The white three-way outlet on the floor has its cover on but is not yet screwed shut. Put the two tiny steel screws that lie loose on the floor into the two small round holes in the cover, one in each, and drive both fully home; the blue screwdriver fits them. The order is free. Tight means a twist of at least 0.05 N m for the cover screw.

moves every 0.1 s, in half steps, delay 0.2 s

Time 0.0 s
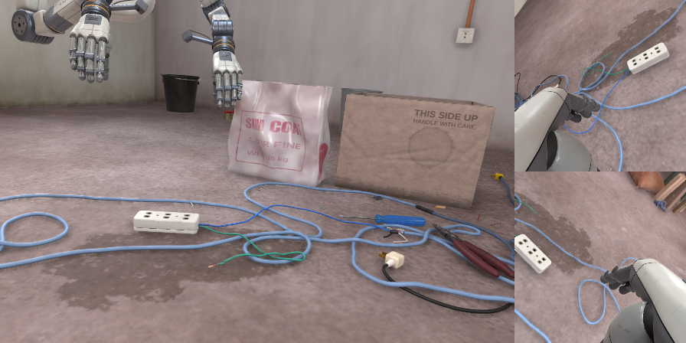C515 R411510465500600500525500403096t515488623i521606624m504606625r487607622l472604602e345483514 L476523503500600500475500597096t515512623i521394624m504394625r487393622l472396602e460453589

hold
R500506500 L500506500
R500520500e500518500 L500520500e500518500
R500536500e500536500 L500536500e500536500
R500546500e498544501 L500546500e500546500
R500550500e498542501 L500550500e499546498
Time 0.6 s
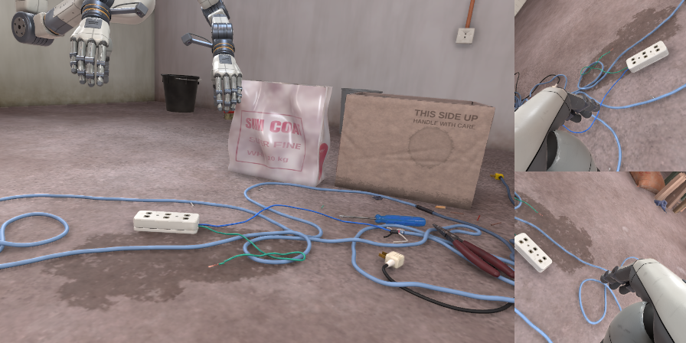C515 R411513465500600500525500403096t515488623i521606624m504606625r487607622l472604602e344484514 L476527503500600500475500597096t515512623i521394624m504394625r487393622l472396602e460455589

R500546500e498540501 L500544500e499542498
R500536500e502540499 L500536500e501538502
R500520500e504536498 L500520500e502530504
hold
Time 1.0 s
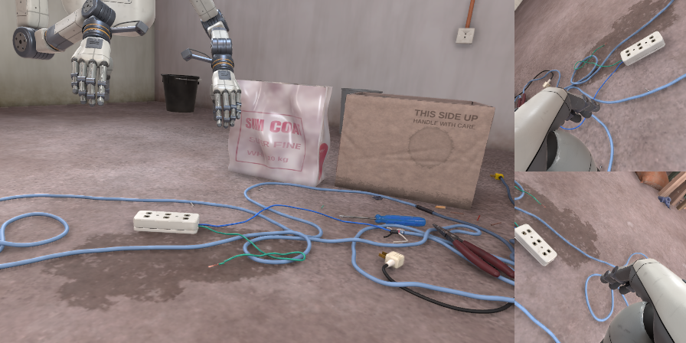C515 R411523465500600500525500403096t515488623i521606624m504606625r487607622l472604602e344494514 L476537503500600500475500597096t515512623i521394624m504394625r487393622l472396602e460465589

hold
hold
hold
hold
